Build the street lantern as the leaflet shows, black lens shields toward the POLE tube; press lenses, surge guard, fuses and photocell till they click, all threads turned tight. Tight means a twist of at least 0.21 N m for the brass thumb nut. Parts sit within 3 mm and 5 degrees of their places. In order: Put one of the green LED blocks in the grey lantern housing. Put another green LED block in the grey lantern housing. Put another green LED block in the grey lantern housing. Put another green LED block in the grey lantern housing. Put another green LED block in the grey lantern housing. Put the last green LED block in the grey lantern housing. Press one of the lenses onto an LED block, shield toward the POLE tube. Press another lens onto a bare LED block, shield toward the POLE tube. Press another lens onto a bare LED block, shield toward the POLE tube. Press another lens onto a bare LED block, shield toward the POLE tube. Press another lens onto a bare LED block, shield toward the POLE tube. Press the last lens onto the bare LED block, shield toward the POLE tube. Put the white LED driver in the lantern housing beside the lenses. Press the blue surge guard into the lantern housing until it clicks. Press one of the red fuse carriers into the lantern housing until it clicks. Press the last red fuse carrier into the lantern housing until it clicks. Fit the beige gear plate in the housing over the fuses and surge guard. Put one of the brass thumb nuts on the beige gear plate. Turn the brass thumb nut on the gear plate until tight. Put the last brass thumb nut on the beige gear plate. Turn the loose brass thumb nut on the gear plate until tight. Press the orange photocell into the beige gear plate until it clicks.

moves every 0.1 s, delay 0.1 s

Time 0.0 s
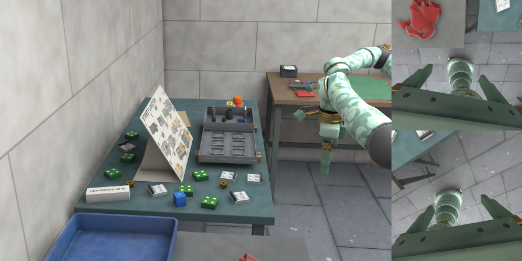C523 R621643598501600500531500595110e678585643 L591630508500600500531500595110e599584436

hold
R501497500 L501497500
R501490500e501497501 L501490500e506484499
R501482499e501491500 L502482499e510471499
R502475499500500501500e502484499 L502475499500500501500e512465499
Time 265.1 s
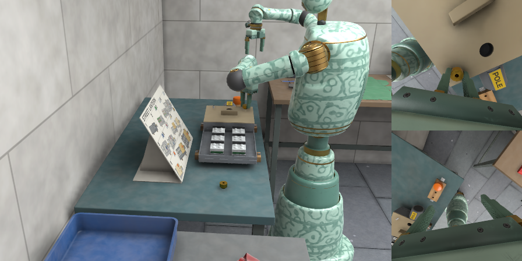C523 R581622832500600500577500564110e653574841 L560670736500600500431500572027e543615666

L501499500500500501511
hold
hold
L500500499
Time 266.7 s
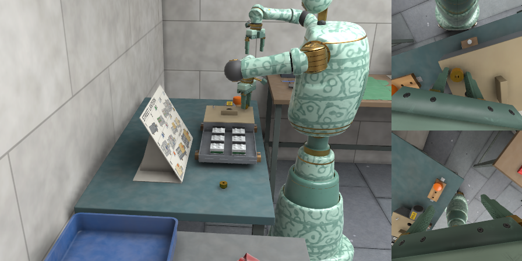C523 R581622832500600500577500564110e653575841 L560670736499600501460500408038e540603668

L500499500500445500500
L501499499500445499500
L501499500500445499500
L500500500501445500500
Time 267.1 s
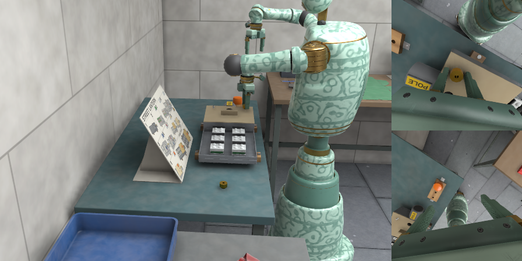C523 R581622832500600500577500564110e653575841 L560670736499600501537501407038e539598669

L500500500500445500500
L500499499500445500500
L500499499500445500500
L501500499501445500500
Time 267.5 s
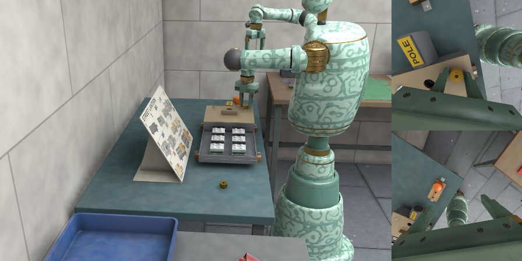C523 R581622832500600500577500564110e653575841 L560670736498600501592502461038e539593671

L501500500501446499500
L500499500500446499500
L500499500500445500500
L500499500500445500500
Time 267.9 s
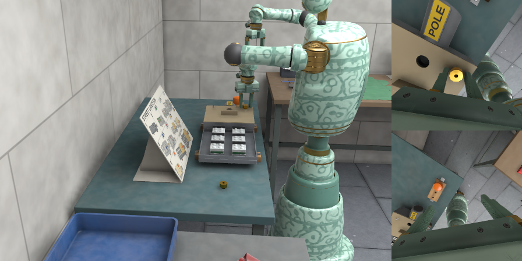C523 R581622832500600500577500564110e653575841 L560670737499600500593501537038e540587673

L501500499500458500500e501493502
L501500499500478500500
hold
hold
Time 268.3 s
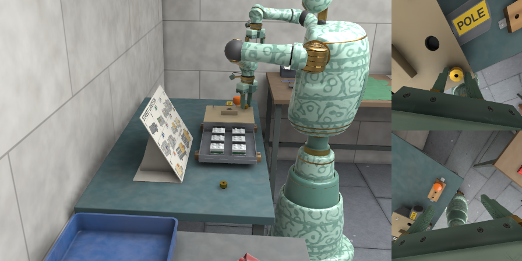C523 R581622832500600500577500564110e653574841 L560670736498600500572501570038e540585674

L500499500500501500462
hold
hold
hold
L501499500501512499500
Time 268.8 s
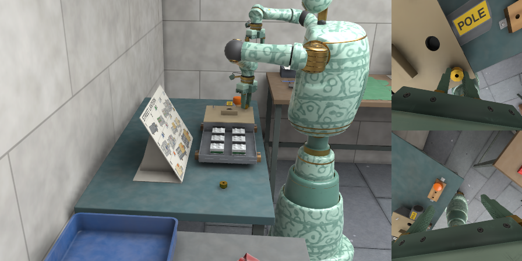C523 R581622832500600500577500564110e653574841 L560670736498600500572501569027e540585674

L501499500500534500500
L501499501500552500500
L501499501500558500500
L501499501500559500500
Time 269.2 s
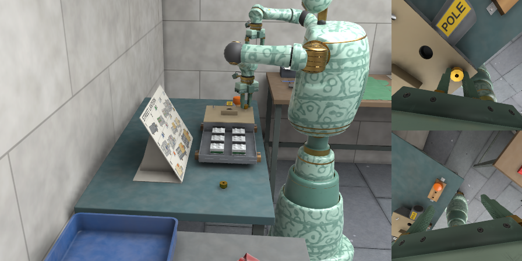C523 R581622832500600500577500564110e653574841 L560670736499600501597501525027e539590671

L501499501500559500500
L502499501500559500500
L502499501499558500500
L502499501499559500500
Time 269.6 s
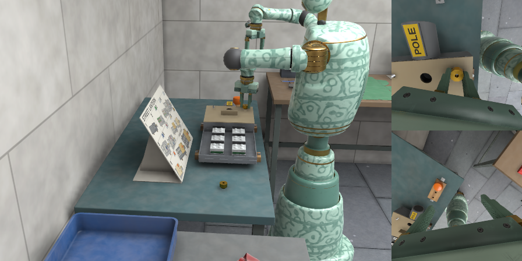C523 R581622832500600500577500564110e653574841 L560670736499600501584501445027e539595669

L502499501500559500500
L503499501500559500500
L503499501500559500500
L503499500500558500500
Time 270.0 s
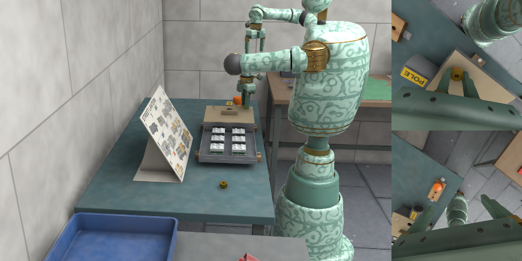C523 R581622832500600500577500564110e653574841 L560670736499600501515501401027e539600668

L503499500500559500500
L503499500500559500500
L503499500500559501500
L503499500500559501500
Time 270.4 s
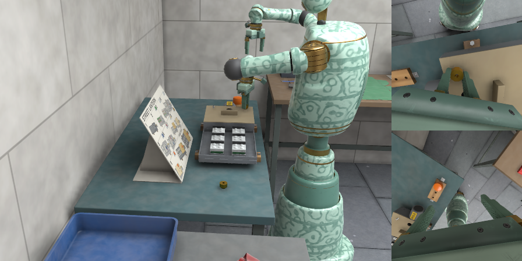C523 R581622832500600500577500564110e653574841 L560670737500600501437500422027e540605667

L502499499500559501500
L502499499499558500500e503515498
L502499499499559501500
L502499499500559501500
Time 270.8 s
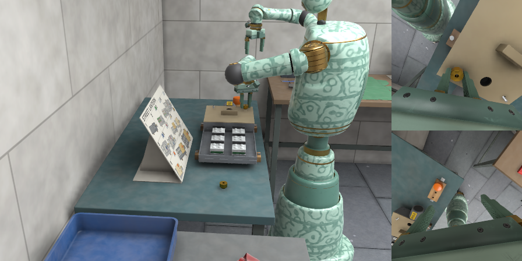C523 R581622833500600500577500564110e653575841 L560670737500600500400500495027e541611666

L501499499500559501500
L501499499500547501500
L501499499500526501500
hold
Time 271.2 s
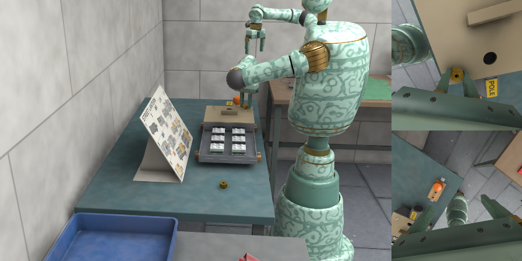C523 R581622832500600500577500564110e653574841 L560670736499600501420499560029e542614666

hold
hold
L501499500500502500511
hold
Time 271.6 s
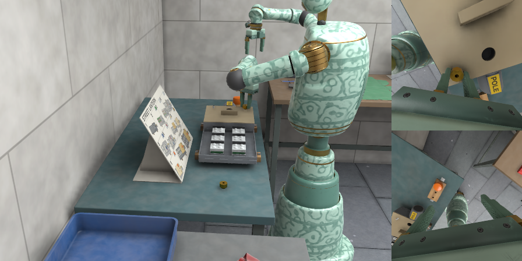C523 R581622832500600500577500564110e653574841 L560670736499600501422499563037e542614666

hold
hold
L500493499
L500480499
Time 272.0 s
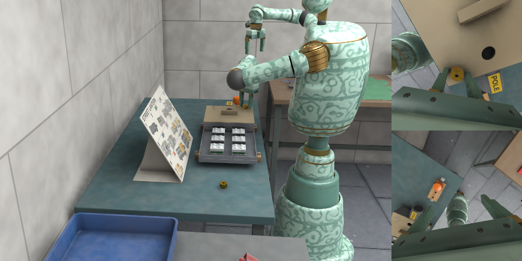C523 R581622832500600500577500564110e653575841 L560669736499600501423499564040e542614666

L498473494500496500514
L495477485499489500500
L490486473499483500500
L486492463500481499500
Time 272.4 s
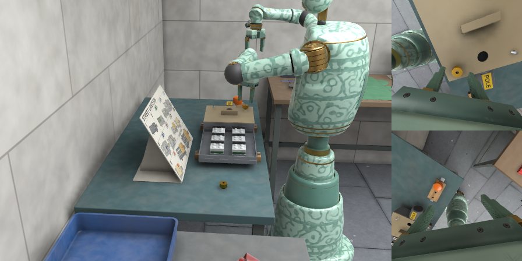C523 R581622833500600500577500564110e653575841 L558660731499600500415499553054e539606661

L484496457500480499500
L484499454500480499500
L484501452499480500500
L484502451499480500500
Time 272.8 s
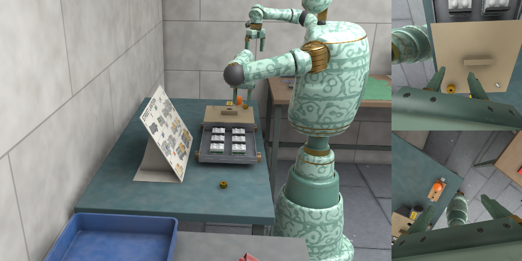C523 R581622832500600500577500564110e653575841 L552659712500600501404499527054e538603641

L483503450500480500500
L484504450500481500500
L484505448499480500500
L485505448499480499500
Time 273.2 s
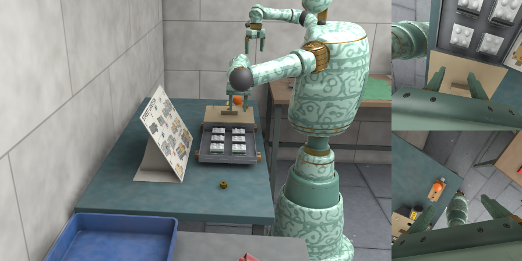C523 R581622832500600500577500564110e653575841 L545661691499600500400499498054e544602618

L486506448500480499500
L486506447500481500500
L486507447499481500500
L486507447499480500500
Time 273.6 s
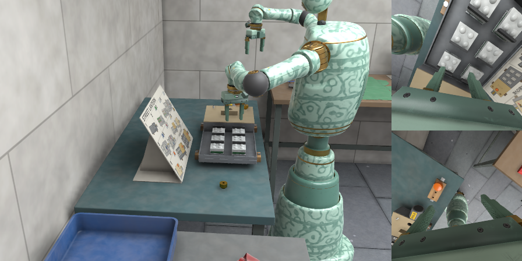C523 R581622832500600500577500564110e653575841 L539664669500600501404500470054e556600599

L487508447499480500500
L488507447500480500500
L488508446500480500500
L489508447500481500500
